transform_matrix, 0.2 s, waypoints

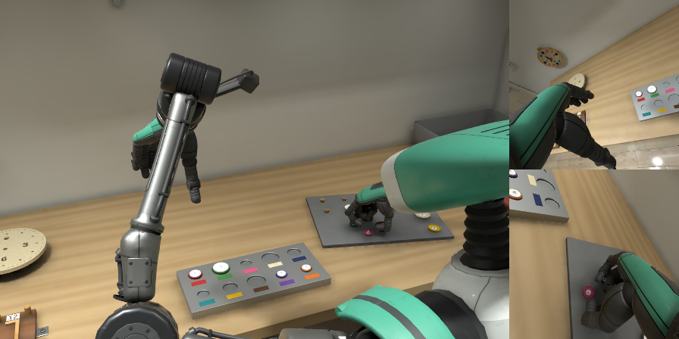R 533 -235 863, 0 1 -100, 88 47 1, 17, tips 17 24 106, 17 70 108, 7 44 74, -10 40 66, -21 39 60. L 467 284 1185, 0 0 -100, -100 0 0, 96, tips 15 12 123, 21 -106 124, 4 -106 125, -13 -107 122, -28 -104 102. Base. Camera -242 613 1578, 75 -50 -44, -57 -82 -3
right matrix: -0.474 0.881 0.004 0.533 0.881 0.474 0.010 -0.235 0.007 0.008 -1.000 0.863; gripper: 0.017; thumb: 0.017 0.024 0.106; index: 0.017 0.070 0.108; middle: 0.007 0.044 0.074; ring: -0.010 0.040 0.066; little: -0.021 0.039 0.060
left matrix: 0.000 -1.000 0.001 0.467 -1.000 0.000 -0.001 0.284 0.001 -0.001 -1.000 1.185; gripper: 0.096; thumb: 0.015 0.012 0.123; index: 0.021 -0.106 0.124; middle: 0.004 -0.106 0.125; ring: -0.013 -0.107 0.122; little: -0.028 -0.104 0.102
base: 0.000 0.000 0.000

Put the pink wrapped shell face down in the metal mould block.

right matrix: -0.474 0.881 0.003 0.533 0.881 0.474 0.010 -0.235 0.007 0.008 -1.000 0.854; thumb: 0.017 0.025 0.106; index: 0.017 0.069 0.107; middle: 0.007 0.044 0.073; ring: -0.010 0.040 0.065; little: -0.021 0.039 0.059
left matrix: 0.000 -1.000 0.001 0.467 -1.000 0.000 -0.001 0.285 0.001 -0.001 -1.000 1.185
